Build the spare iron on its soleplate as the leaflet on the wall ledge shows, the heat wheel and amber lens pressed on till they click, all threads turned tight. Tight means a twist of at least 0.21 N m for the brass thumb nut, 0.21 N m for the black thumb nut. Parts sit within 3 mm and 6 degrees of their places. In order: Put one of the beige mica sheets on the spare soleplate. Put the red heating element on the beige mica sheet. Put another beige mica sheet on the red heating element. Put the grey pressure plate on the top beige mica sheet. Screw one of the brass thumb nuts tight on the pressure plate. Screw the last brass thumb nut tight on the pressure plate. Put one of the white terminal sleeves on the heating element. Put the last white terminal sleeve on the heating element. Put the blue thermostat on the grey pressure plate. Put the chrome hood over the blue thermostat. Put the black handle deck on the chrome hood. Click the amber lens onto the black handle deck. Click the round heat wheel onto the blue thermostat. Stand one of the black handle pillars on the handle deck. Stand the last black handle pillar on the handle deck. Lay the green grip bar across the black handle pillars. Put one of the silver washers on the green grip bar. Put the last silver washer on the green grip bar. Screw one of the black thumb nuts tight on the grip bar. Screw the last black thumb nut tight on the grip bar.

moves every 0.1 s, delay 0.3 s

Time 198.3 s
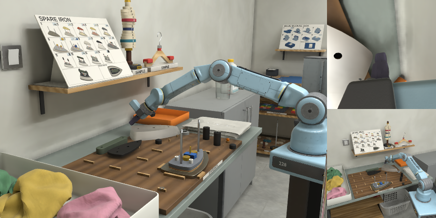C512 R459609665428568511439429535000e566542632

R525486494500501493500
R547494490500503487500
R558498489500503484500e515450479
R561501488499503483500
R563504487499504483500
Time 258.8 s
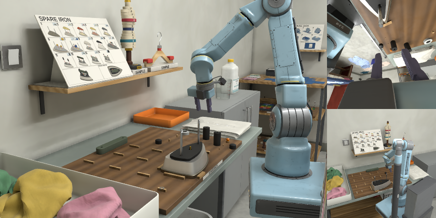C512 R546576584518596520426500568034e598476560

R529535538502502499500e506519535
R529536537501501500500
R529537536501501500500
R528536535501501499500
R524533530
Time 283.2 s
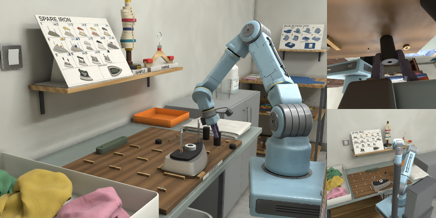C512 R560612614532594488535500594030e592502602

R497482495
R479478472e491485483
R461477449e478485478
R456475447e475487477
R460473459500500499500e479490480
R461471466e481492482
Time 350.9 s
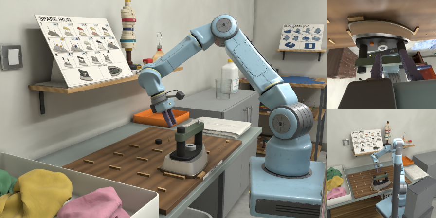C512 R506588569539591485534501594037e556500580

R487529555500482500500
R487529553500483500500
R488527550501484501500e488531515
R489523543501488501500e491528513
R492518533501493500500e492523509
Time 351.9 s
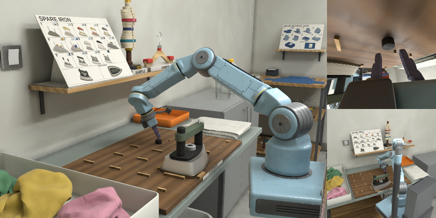C512 R495613620542590508481500598037e543529596

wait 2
R501502500499501500500
R502505500
R502514501500501500500
R501520500
R500516500
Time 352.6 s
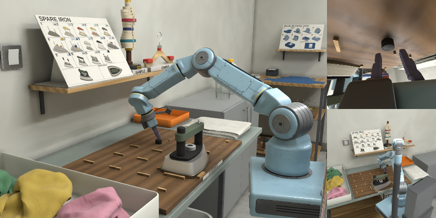C512 R496614620542591507482500598037e543529596

R500507500500500500463
hold
R499500501
hold
R500500501
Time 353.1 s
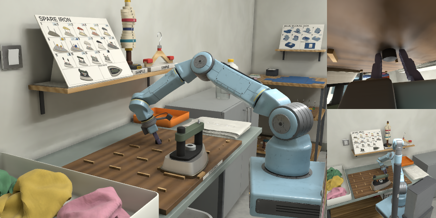C512 R496621620542591507482500598032e542533597

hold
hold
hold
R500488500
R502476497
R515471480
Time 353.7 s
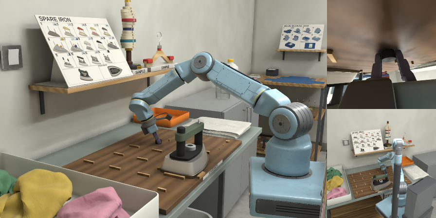C512 R496621620542591507482500598028e542533598

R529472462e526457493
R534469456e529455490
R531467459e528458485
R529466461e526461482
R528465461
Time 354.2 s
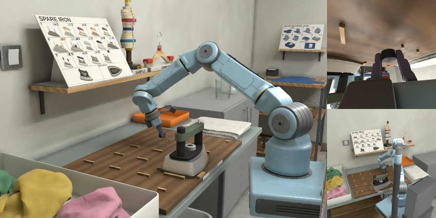C512 R500611614541591507482500598029e548520595

R528466462
R528467463
R528467462
R528468462
R525477467
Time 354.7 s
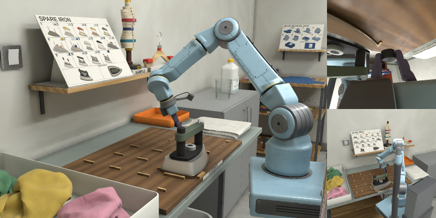C512 R518591590541591508482500598028e563498584

R520488473e516485482
R512496483e509493492
R505499492
R501500498
hold
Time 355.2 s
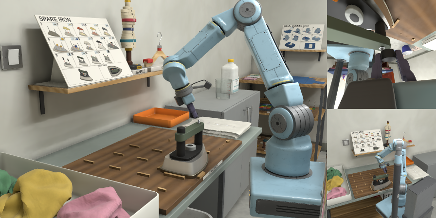C512 R531578571541591508482500598028e576484569

hold
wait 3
R502501501
R505501502
R506501502
R505502501
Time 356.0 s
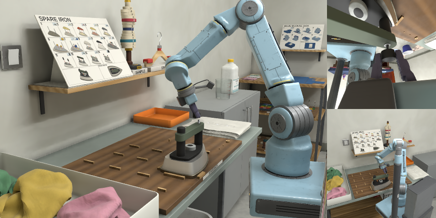C512 R533578569541591507482500598028e577483568

R503504500
R501505500
R500505500
R500505500
R500506500
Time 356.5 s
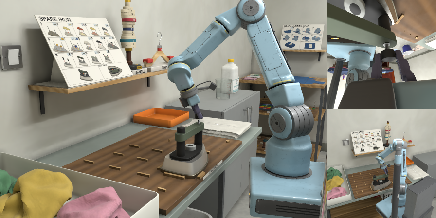C512 R535579570541591507482500598028e578482568

R500506500
R500506500
R500504500
R500500500
hold
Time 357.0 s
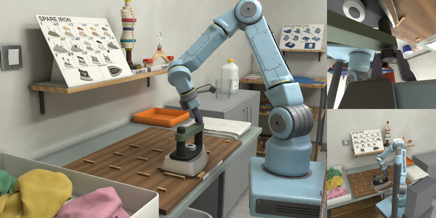C512 R535582570541591507482500598028e576484570

hold
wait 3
R499500500500509500500
R497500500500518500500
R497500500500523500500
R496500500500523500510
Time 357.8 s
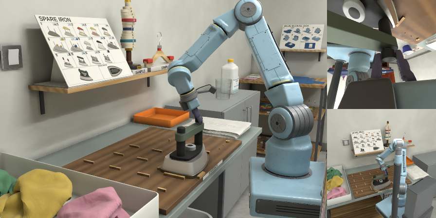C512 R535582570541591507484500599028e576484570

R498500500500515499503
R498500501
R495500503
R491500505500499501500
R490500500500497501500
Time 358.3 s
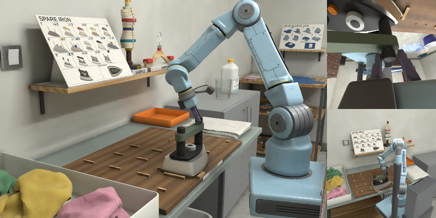C512 R534582570542591493517500599033e576485572

R495500494500495500500
R513501492500494500500
R528501495500494500500e518489491
R525501501500494500500e515493496
R507501508500494500500
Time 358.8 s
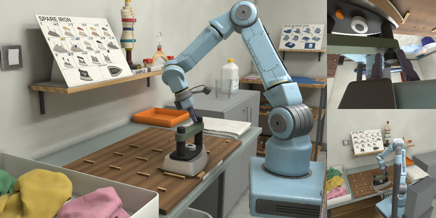C512 R531582569542591493514501599032e573486572

R485501507500494500500
R472501503500494500500
R477501499500495500500
R495501494500494500500
R517500494500494500500
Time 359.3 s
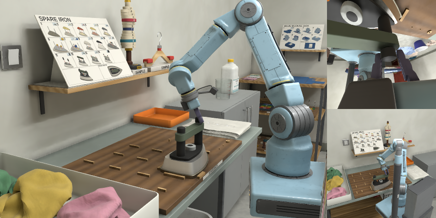C512 R536583570542591499503500600031e577484571

R529500500500494500500
R524500506500495500500
R507499508500495500500
R485500505500494500500
R472500499500495500500e482511510
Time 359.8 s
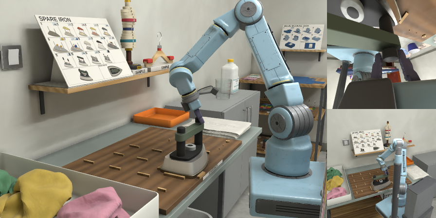C512 R538583569542591504490500600032e577483569

R476500495500497500500e485509507
R494500493
R517500496
R528500503
R522500508
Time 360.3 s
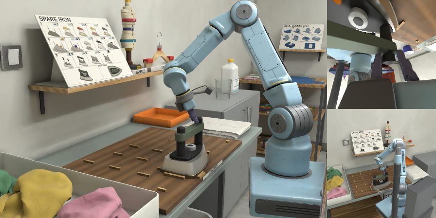C512 R531583569542591507483501599032e573486571

R506500508
R484500504
R471500498
R476500494
R494500493
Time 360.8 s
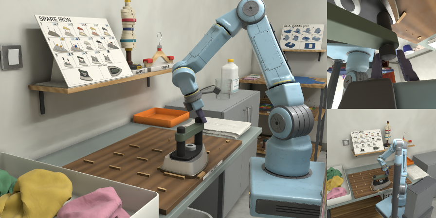C512 R539583571542591507483501598032e578483569

R517500496e511494497
R528500503e521490494
R523500508e516493496
R506500508500500500500e505499502
R483500504
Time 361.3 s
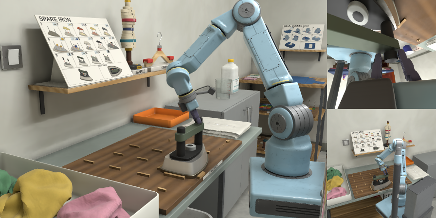C512 R534583568541591507482500598034e575484570

R471500497
R477500495
R494500493
R517500496
R528500503
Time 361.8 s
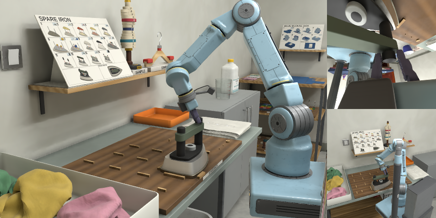C512 R534583570542591507482501598031e574485571

R522500507
R505500508
R483500504
R472500497e481512511
R477500495
